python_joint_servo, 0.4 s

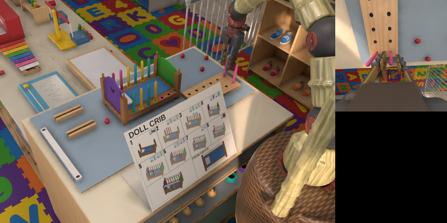R joints 21 36 28 70 0 46 -116, 673 -241 104, 0 0 -100, 100 9 0, 30. Torso joints 231. Base. Camera -225 736 1037, 58 -42 -70, -55 -84 5
arm.servo_j([0.362, 0.636, 0.484, 1.214, 0.006, 0.797, -2.027])
arm.gripper.move(0.030)
torso.move(0.231)
base.move(0.000, 0.000, 0.000)

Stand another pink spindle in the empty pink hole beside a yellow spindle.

arm.servo_j([0.361, 0.637, 0.484, 1.214, 0.006, 0.798, -2.026])
arm.gripper.move(0.000)
